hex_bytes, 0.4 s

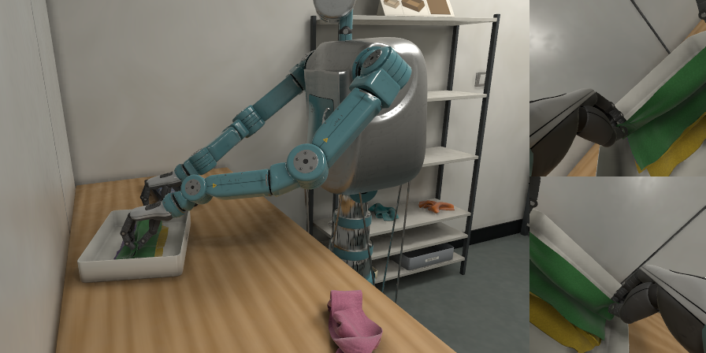R -364 456 1197, -36 93 -4, -93 -36 -10, 0, tips 15 41 123, 19 54 125, 4 52 124. L -341 464 966, -36 93 -4, 93 36 10, 0, tips 16 -42 123, 23 -55 125, 5 -54 124. Base. Camera 532, -1 29 96, 100 2 0

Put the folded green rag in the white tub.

7FF7428A381C804803FFF8008008008008008008008008008048A48867E17F9800FFF800800800800800800800800800800800800
